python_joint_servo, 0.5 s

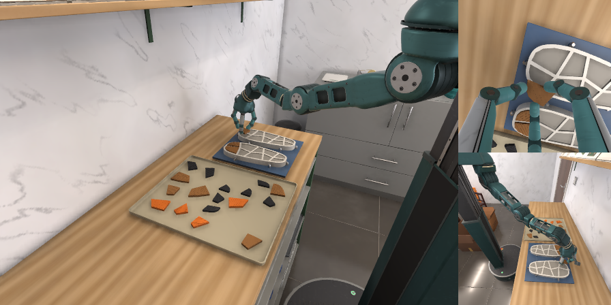R joints 56 58 35 18 -51 151, 472 -530 78, 6 -8 -100, -83 55 -9, 36, tips 0 -24 152, 24 14 152, -24 14 152. Torso joints 660. Base. Camera 416 602 622, 9 -85 -51, -99 -11 1
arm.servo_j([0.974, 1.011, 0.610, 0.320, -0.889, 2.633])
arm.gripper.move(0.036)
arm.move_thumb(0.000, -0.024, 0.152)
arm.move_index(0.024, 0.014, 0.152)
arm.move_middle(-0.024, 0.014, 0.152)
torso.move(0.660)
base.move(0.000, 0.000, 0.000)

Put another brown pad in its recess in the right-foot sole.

arm.servo_j([0.984, 1.004, 0.553, 0.325, -0.731, 2.617])
arm.gripper.move(0.021)
arm.move_thumb(0.000, -0.021, 0.151)
arm.move_index(0.016, 0.012, 0.149)
arm.move_middle(-0.016, 0.012, 0.150)
